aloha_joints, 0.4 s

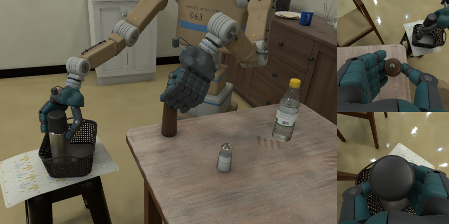R joints 54 19 34 20 -51 84, 818 -325 656, 54 0 -84, 5 -100 3, 63, tips 0 -48 180, 43 41 183, 14 41 183, -14 41 183, -43 41 183. L joints 57 18 74 38 -92 63, 762 138 901, 44 -39 -81, -70 -71 -3, 36, tips 0 34 180, 43 -28 184, 14 -28 184, -14 -28 184, -43 -28 183. Torso joints 390. Camera 1611 525 1369, -79 -37 -49, -45 89 4
[0.988, 0.320, 1.284, 0.668, -1.600, 1.102, 0.23, 0.000, 0.034, 0.180, 0.043, -0.028, 0.184, 0.014, -0.028, 0.184, -0.014, -0.028, 0.184, -0.043, -0.028, 0.183, 0.934, 0.329, 0.600, 0.346, -0.899, 1.462, 0.40, 0.000, -0.048, 0.180, 0.043, 0.041, 0.183, 0.014, 0.041, 0.183, -0.014, 0.041, 0.183, -0.043, 0.041, 0.183, 0.390]

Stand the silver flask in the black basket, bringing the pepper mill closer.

[0.987, 0.320, 1.282, 0.668, -1.599, 1.102, 0.14, 0.000, 0.008, 0.171, 0.043, -0.017, 0.180, 0.014, -0.017, 0.181, -0.014, -0.017, 0.180, -0.043, -0.017, 0.180, 0.936, 0.328, 0.590, 0.347, -0.891, 1.460, 0.31, 0.000, -0.022, 0.174, 0.043, 0.030, 0.182, 0.014, 0.029, 0.181, -0.014, 0.029, 0.181, -0.043, 0.030, 0.182, 0.390]
